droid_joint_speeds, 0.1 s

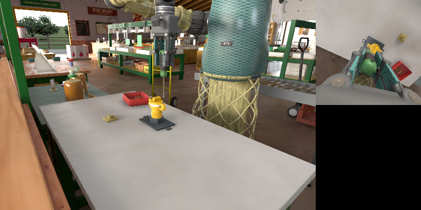R joints 105 40 77 104 -80 -84 76, 731 -114 255, 1 1 -100, -23 -97 -1, 28. Torso joints 697. Camera 1374 209 331, -84 -45 -32, -48 88 2

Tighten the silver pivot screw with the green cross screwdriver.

[-0.19, 0.02, 0.21, -0.01, -0.10, -0.13, -1.85, 0.87, 0.007]
